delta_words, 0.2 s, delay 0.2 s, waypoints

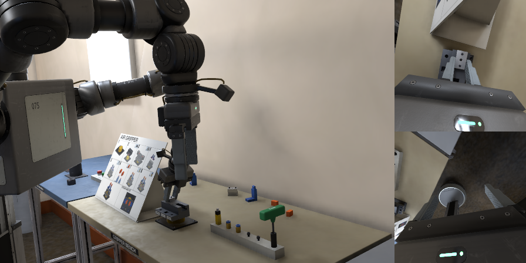R -31 168 759, 0 100 0, -15 0 -99, 110. L -121 413 1380, -28 88 39, 81 0 59, 24. Base. Camera 500, -1 14 99, 100 7 0

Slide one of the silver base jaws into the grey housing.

R right 1 down 1 near 1 tipaway 0 L right 0 tipnear 1 open 14 B500500500
